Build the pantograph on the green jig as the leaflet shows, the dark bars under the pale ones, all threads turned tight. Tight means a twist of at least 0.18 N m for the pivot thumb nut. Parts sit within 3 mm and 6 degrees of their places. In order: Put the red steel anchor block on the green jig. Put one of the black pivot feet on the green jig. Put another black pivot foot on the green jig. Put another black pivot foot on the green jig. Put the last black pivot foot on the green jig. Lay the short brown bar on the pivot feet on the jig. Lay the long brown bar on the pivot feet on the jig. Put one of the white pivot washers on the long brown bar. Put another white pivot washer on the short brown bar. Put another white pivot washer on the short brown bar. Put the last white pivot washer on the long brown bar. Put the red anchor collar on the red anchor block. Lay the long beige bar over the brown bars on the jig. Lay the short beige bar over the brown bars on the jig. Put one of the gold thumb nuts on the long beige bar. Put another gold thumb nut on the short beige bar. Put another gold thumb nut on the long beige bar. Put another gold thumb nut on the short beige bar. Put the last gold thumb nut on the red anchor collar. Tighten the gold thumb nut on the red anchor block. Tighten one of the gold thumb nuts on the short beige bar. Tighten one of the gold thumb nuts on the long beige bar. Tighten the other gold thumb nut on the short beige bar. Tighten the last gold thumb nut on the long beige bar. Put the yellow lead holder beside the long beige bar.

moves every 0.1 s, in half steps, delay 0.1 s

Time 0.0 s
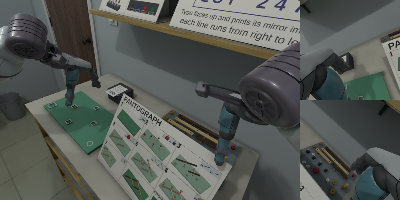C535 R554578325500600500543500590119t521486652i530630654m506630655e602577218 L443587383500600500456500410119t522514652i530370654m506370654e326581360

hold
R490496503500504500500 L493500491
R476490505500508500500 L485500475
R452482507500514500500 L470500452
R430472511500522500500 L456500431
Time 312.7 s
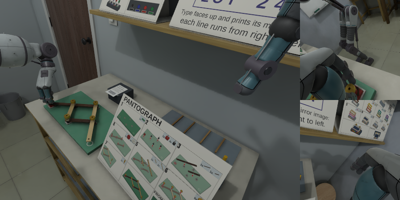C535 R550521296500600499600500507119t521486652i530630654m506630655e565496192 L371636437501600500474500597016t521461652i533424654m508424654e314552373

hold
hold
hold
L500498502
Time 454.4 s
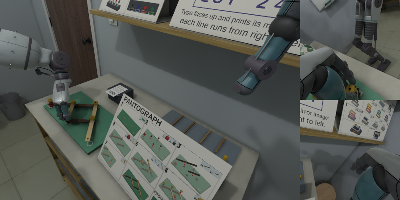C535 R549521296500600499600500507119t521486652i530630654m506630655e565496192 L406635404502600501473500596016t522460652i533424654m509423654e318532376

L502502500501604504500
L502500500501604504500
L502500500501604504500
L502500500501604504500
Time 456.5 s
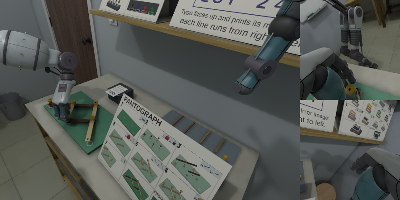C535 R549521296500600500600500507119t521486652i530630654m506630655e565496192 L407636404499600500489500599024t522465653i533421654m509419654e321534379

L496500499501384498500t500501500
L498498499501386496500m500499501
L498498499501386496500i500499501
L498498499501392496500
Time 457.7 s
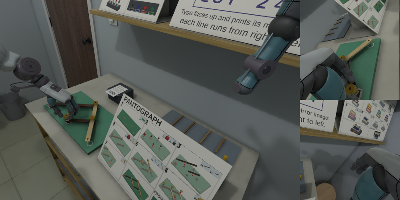C535 R549521296500600499600500507119t521486652i530630654m506630655e565496192 L406635404500600500400500502028t522466654i533418654m509418655e308511357

Lt500494500i500504500m500506500
Li500505500m500500499
Lt500496499i500501500m500502499
Lt500491497i500502499m500505498
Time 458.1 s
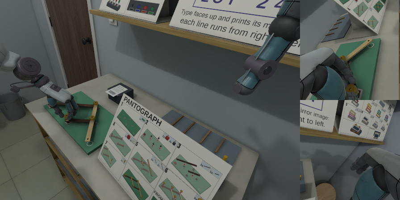C535 R549521296500600500600500507119t521486652i530630654m506630655e565496192 L406635404500600500400500502019t522462654i534422655m509421655e308511357

hold
hold
L500500500500522500500i499503499m500506498
L500500502500560500500t500491498i499504499
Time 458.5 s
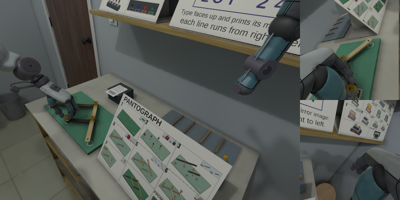C535 R549521296500600500600500507119t521486652i530630654m506630655e565496192 L406635404500600500400500503017t522460653i534422654m509422655e308511357

L500500502500590500500m500506498
L501502504498602500500t500489497i499505499m499507498
L502502501499604502500t500488496m499507497
L502500501499604502500t500487496i499506498
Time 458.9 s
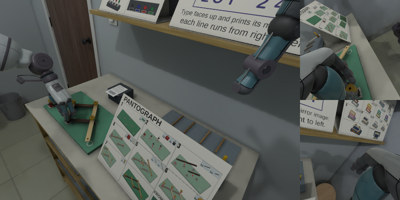C535 R549521296500600500600500507119t521486652i530630654m506630655e565496192 L406635404502600501421501561016t522459653i533422654m509422655e309523364

L502502501499604504500m500507497
L502502500499604504500
L502500500499604504500
L502500500501604504500
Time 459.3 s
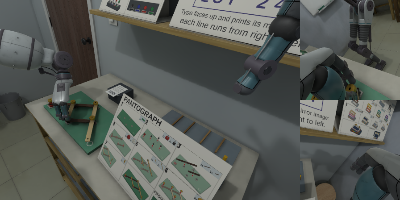C535 R549521296500600499600500507119t521486652i530630654m506630655e565496192 L407635404502600500483500599016t523459653i533423654m508423654e319534377

L502502500501604504500
L501502498501604504500
L501502498501604504500
L501500498501604504500
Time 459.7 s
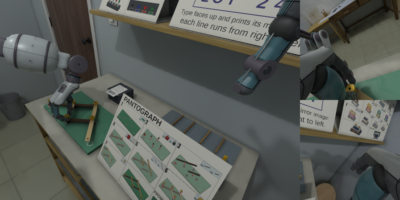C535 R549521296500600499600500507119t521486652i530630654m506630655e565496192 L407635404502600500554499584016t523459653i533422654m509423654e328541385

L501500498501582504500
L500502498501542504500
L500502498500512502500
Lt498490497i500504499m500505498
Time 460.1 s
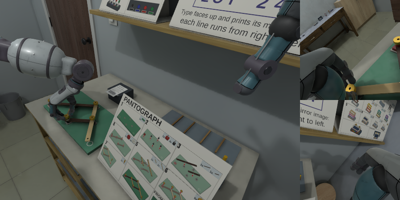C535 R549521296500600499600500507119t521486652i530630654m506630655e565496192 L407635404501600499586500551016t523459653i533423654m509423654e332545388

Lt498488497i500505499m500506498
hold
L498500499500492500500t500494498i499503499m500503499
L498500500500480500500t501500500i499500500m500501500
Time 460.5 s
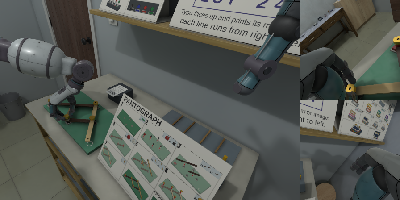C535 R549521296500600500600500507119t521486652i530630654m506630655e565496192 L407635404501600500586500552016t522460653i534423654m509423654e332545388

L498502500500454500500t501500500i500499500m500499500
L498502500500418500500t501500500i500499500
L498500500500394500500i500498500m500499500e473480480
L496500501500386500500t500500499i500498500m500499500
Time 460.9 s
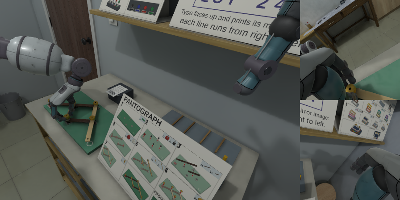C535 R549521296500600500600500507119t521486652i530630654m506630655e565496192 L407635404500600500557499582020t522462653i533421654m509421655e331543387

L496498501500384498500t500502500i500497500m500497500
L496498501499384496500t500503500i500498500
L498498500499384496500i500500499e441446442
L498498500499384496500i500501500
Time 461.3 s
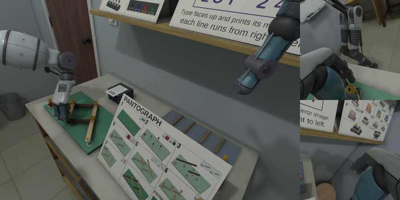C535 R549521296500600500600500507119t521486652i530630654m506630655e565496192 L406636404499600500479499598025t522464653i533419654m509419655e322535380

L498498500499384496500t500501500i500500501
L498498499501386498500i500499501
L498498499501386498500t499501500
L497498497501384496500m500499500
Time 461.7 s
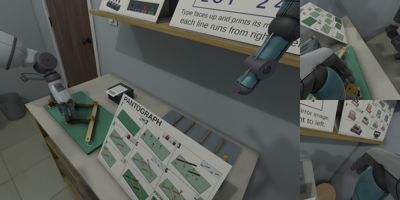C535 R549521296500600500600500507119t521486652i530630654m506630655e565496192 L406635404498600500414499552026t522465653i533419655m509418655e312523367

L498498499503408495500
L500498498503452495500
hold
hold
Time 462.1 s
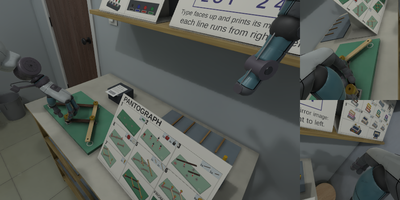C535 R549521296500600500600500507119t521486652i530630654m506630655e565496192 L406635404500600500400500502027t521466653i533418655m509417655e308511358

hold
hold
Lt500498500i500502500m500502500
Lt500495500i500506500m500505500
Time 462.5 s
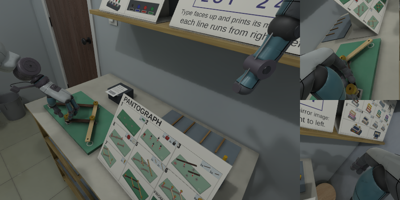C535 R549521296500600499600500507119t521486652i530630654m506630655e565496192 L406635404501600500400501502027t521466653i533418655m509418655e308511357

Lm500505500
Lt500496500m500505500
Lt500498499i500501499m500501499
Lt501494498i500503498m500502498
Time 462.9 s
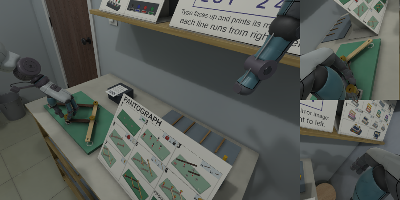C535 R549521296500600500600500507119t521486652i530630654m506630655e565496192 L406635404501600500400501502019t521462653i534423655m509422655e307511357

L500500500500506502500t501489497i499505498m500504498
L500500500500540502500
L500500502500578500500i499506498m500505498
L501500504498600500500t500490497i499507498m500506498
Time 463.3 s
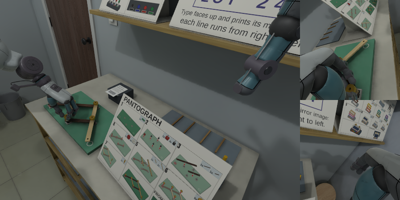C535 R549521296500600500600500507119t521486652i530630654m506630655e565496192 L406635404500600501402500520017t522460653i533423654m509422654e307514358

L501500504498604500500t500489497
L502500501499604502500
L502500500499604502500
L502500500499604502500
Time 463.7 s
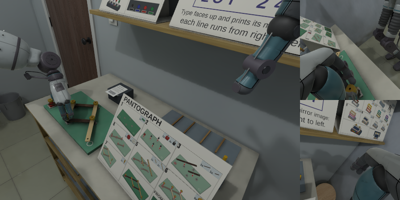C535 R549521296500600499600500507119t521486652i530630654m506630655e565496193 L406635404502600500441501580016t522460653i533424654m509423654e313527369

L502500501500604502500
L502502501501604504500
L502502500501604504500
L502500500501604504500
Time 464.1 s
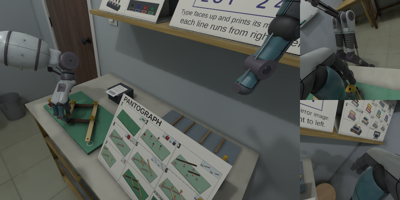C535 R549521296500600499600500507119t521486652i530630654m506630655e565496192 L407635404502600500510500600016t522460653i533424654m509423654e323537381

L502500500501604504500
L501500498501606504500
L501500498501598504500
L501500498501562504500
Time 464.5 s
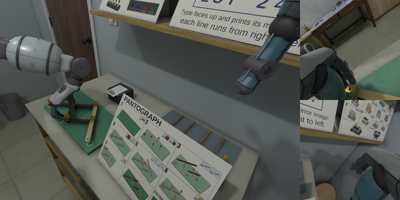C535 R549521296500600499600500507119t521486652i530630654m506630655e565496192 L407635404502600499574499567016t522460653i533424654m509423654e330543387

L500500498501526504500
hold
hold
L500500500500486500500t500491497i499505499m500504498
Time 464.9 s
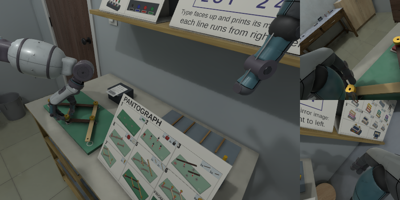C535 R549521296500600499600500507119t521486652i530630654m506630655e565496192 L407635404501600499586500551016t522460653i533424654m509423654e332545388

L500500500500468500500t500497499i500502499m500501499
L498500500500434500500t500501500i500499500m500499500
L496500501500404500500
L496500501500388500500t501500500i500499500m500499500e467474475
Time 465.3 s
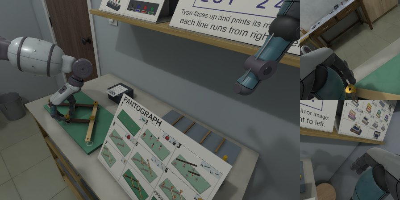C535 R549521296500600500600500507119t521486652i530630654m506630655e565496192 L407635404500600500565500576019t521462653i534423654m509422654e331544388

L498500500500386498500t501500500i500499500m500499500
L498500500499386496500t501502500i500497500m500497500
L496498501500384498500i500497500e443450448
L496498501500384498500t501502500i500498500
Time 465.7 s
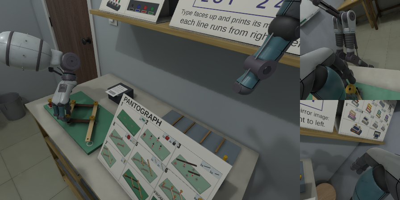C535 R549521296500600500600500507119t521486652i530630654m506630655e565497192 L407636404499600500489500599023t522464653i534421654m509419654e324537382

L498498499501384496500t500501500i500499500
L497500497501384496500t500501500i500499500
L498498499501384496500t499501500
L498498499501386498500i500499500
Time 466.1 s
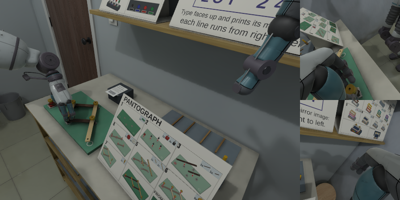C535 R549521296500600500600500507119t521486652i530630654m506630655e565496192 L406635404499600499420499559026t522465653i534419654m509418654e312526369

L498498499503394497500
L500498498503430495500
hold
Lm500499500
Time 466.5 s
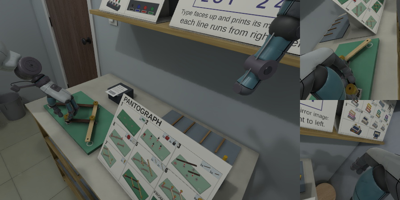C535 R549521296500600500600500507119t521486652i530630654m506630655e565496192 L406635404500600499400500502027t521466653i534418654m509418654e308512358

hold
hold
L500498500500500500500
Lt500497500i500502500m500503500
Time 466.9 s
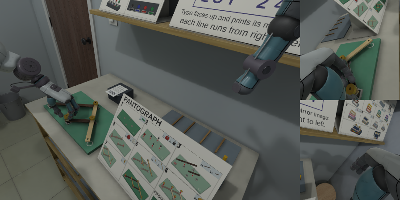C535 R549521296500600499600500507119t521486652i530630654m506630655e565496192 L406635404501600500400501502027t521466653i534418654m509417654e307512357

Lt500496500i500503500m500505500
Lt500496500i500503500m500505500
Lt500496500i500503500m500505500
Lt500500501i500504501m500499500
Lt500499499i500499500m500502499
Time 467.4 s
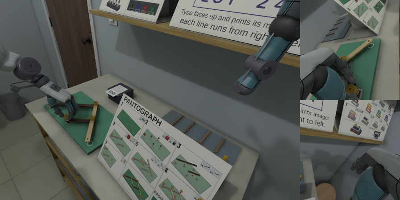C535 R549521296500600500600500507119t521486652i530630654m506630655e565496192 L406635404501600500400501502020t522462653i534422654m509422655e307512357

Lt501493498i499501499m500504498
Lt501491497i499502498m500506498
L500502500500522500500
L500502500500560500500i500503499
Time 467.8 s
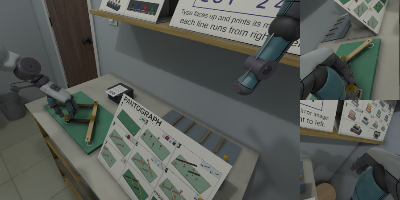C535 R549521296500600500600500507119t521486652i530630654m506630655e565496192 L406635404501600500400501503018t522460653i533422654m509422654e307512357

L500500502500590500500t500492498i500504499
L500502502500602500500t499491498m499506498
L502502501499604502500t499489497i499505499
L502502501499604504500m500507498
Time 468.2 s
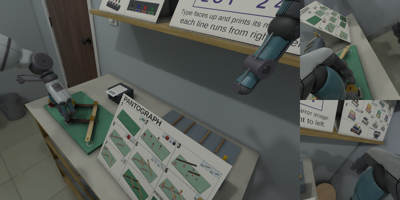C535 R549521296500600500600500507119t521486652i530630654m506630655e565496192 L406635404502600501421501561016t523460653i534422654m509423654e309524364

L502502501499604504500t499489497
L502502500499604502500
L502502500499604504500
L502502500501604504500
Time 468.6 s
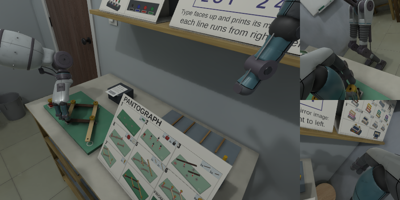C535 R549521296500600499600500507119t521486652i530630654m506630655e565496192 L407635404503600500483500599016t523460653i533423654m509423655e319534377

L502502500501604504500
L502502500501604504500
L501502498501604504500
L500502498501604504500
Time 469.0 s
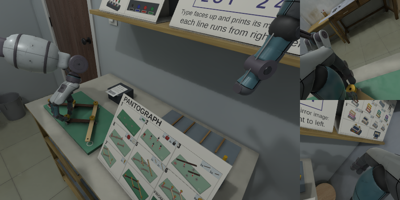C535 R549521296500600499600500507119t521486652i530630654m506630655e565496192 L407635404502600500554499584016t523460653i533423654m509423655e328542385

L500502498501582504500
L500502498501542504500
hold
hold
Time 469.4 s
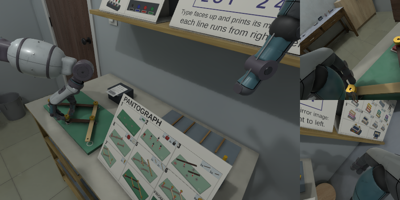C535 R549521296500600500600500507119t521486652i530630654m506630655e565496192 L407635404501600499586500551016t523460653i533423654m509424654e332545388

L498502500500486500500t499491497i500503499m500504498
L498502500500468500500t499497499i500501499m500502499
L498502500500434500500t500501500i500499500m500499500
L498502500500404500500e476486483
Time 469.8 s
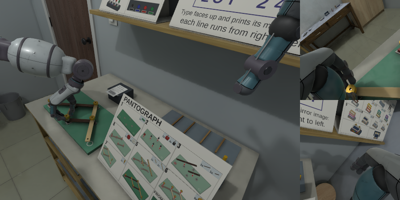C535 R549521296500600500600500507119t521486652i530630654m506630655e565496192 L407635404501600500577500564018t522461653i534423653m509423654e332545388

L496500501500388500500t501500500i500499500m500499500
L496500501500384500500t501500500i500498500m500499500
L496498501500382498500t501502500i500497500m500497500
L498498499499382496500t501502500
